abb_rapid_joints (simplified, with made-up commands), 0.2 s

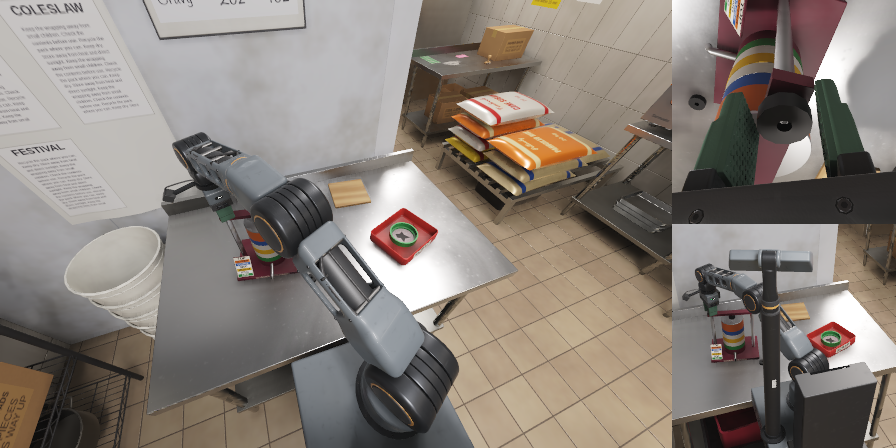R joints -29 48 53 0 79 -78, 581 288 249, 0 1 -100, 96 29 0, 39. Torso joints 581. Base. Head -18 48. Camera 14 142 747, 63 -21 -75, -31 -95 0
MoveAbsJ [-28.9,48.3,53.0,0.2,78.6,-77.9], v10, fine, tool0;
g_MoveTo 39.2;
Set_torso [581.4];
Set_base [0.0,0.0,0.0];
Set_head [-18.1,48.3];

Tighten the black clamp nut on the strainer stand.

MoveAbsJ [-28.9,48.3,52.9,0.3,78.7,-105.9], v10, fine, tool0;
